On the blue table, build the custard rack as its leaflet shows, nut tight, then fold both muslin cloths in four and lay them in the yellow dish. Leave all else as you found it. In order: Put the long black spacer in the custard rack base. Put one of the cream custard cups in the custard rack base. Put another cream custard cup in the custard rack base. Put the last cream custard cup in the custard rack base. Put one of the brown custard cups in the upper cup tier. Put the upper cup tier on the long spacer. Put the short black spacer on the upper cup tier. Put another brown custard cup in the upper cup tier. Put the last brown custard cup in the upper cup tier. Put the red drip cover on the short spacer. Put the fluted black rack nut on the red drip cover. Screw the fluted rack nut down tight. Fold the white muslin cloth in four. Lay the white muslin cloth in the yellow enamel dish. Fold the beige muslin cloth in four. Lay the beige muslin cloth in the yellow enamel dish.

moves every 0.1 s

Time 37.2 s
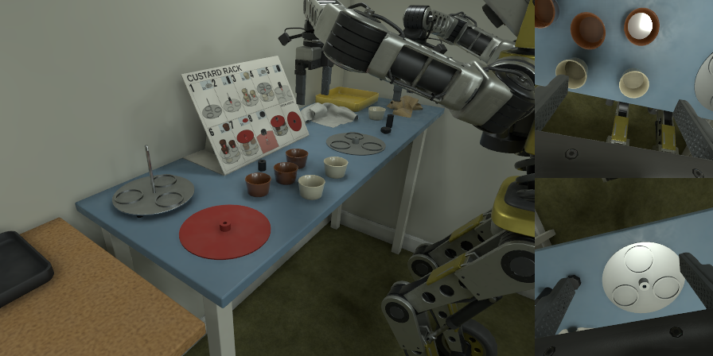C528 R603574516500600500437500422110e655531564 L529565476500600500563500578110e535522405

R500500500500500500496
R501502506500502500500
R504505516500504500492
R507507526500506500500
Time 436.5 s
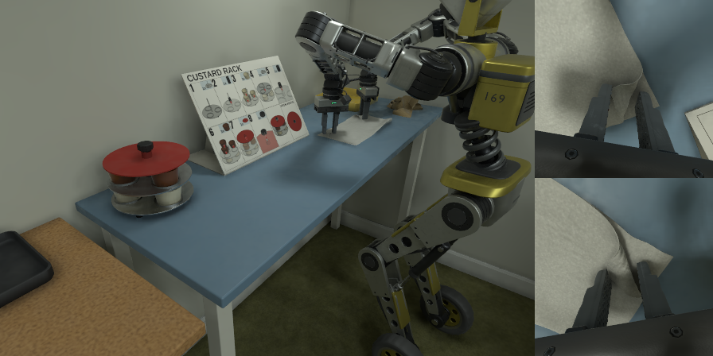C528 R599617597500600500495500600033e662529605 L556617552499600500401499484029e531527495

hold
hold
R500500500500500500517 L500500500500500500515
hold
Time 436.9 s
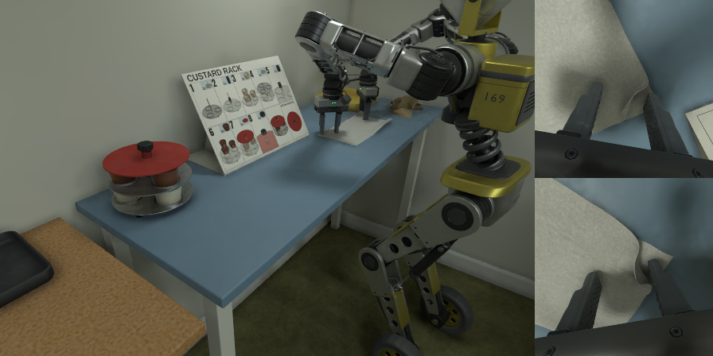C528 R599617597500600500495500600050e662529605 L556617552499600500401499484044e531527495

hold
hold
hold
R500494501 L500493500
R500487501 L499487500
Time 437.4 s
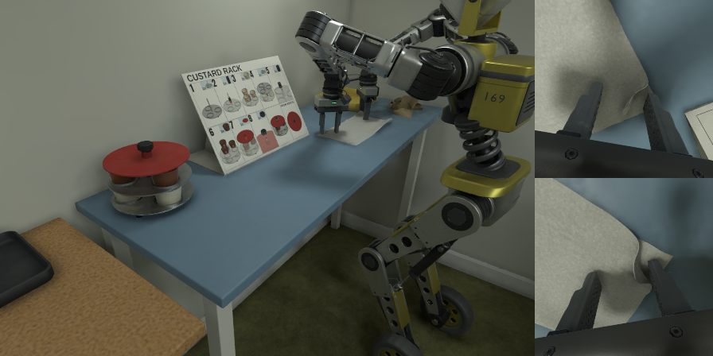C528 R599617597500600500495500600050e663528605 L556617552499600500401499484044e531526495

R500481501 L498481500500500499500
R500478502500500500503 L498478500500499499504
R499476501500501499500 L499476500500498500500
R499476501500503499504 L501476500499497500505
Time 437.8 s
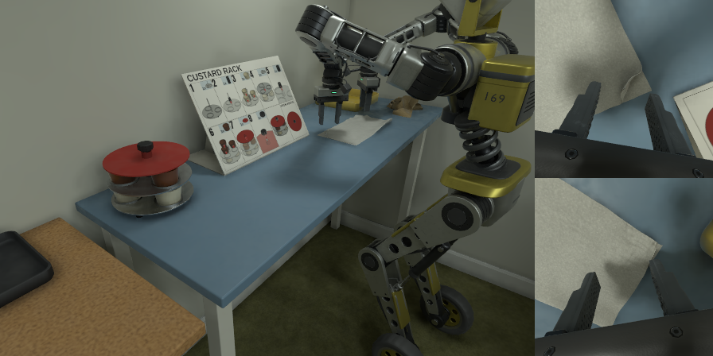C528 R599607598500600500495500600053e665524604 L555607552500600500401500483048e531522491

R498476500500505500500 L502476501499495500500
R498476500500506500504 L502476502500494500505
R498476499500505500500 L503477502500495500500
R498477499500505500504 L503477502500495500506
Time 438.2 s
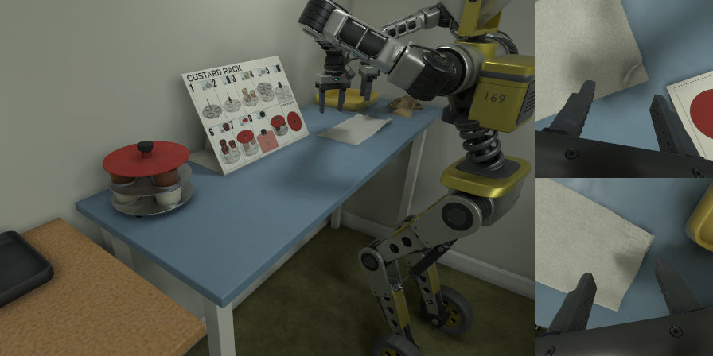C528 R598596598500600500503500600061e666520603 L557596553500600500403500475058e532517490

R498477499500506500500 L503476502500494500500
R498477499500506500503 L503477502500494500504
R498479499500505500500e501488494 L503479502500495500500e506488498
R499482500500504500500 L502482502500496500500
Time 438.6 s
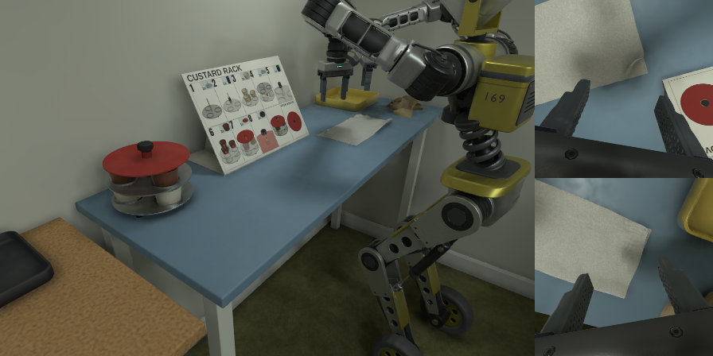C528 R597586598500600500512500599068e667515601 L558586554500600500406500467068e534512488

R499486500500503500500 L502487501500497500500
R499491499500503500500 L502491500500498500500
R499495500 L501495500
hold
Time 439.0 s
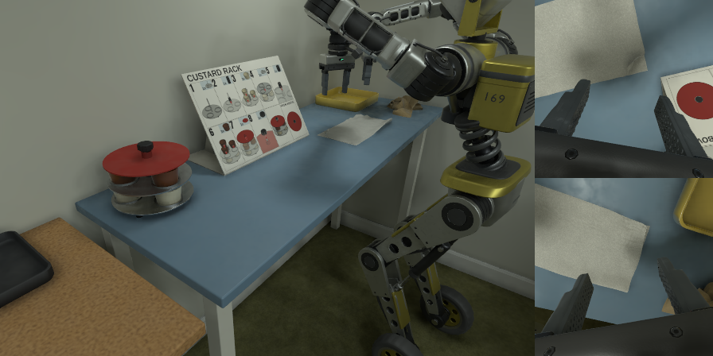C528 R597582597500600500516500599068e667513600 L559582554500600500407500464068e535510488

hold
hold
L501507500500501500494
L502514501500503500480
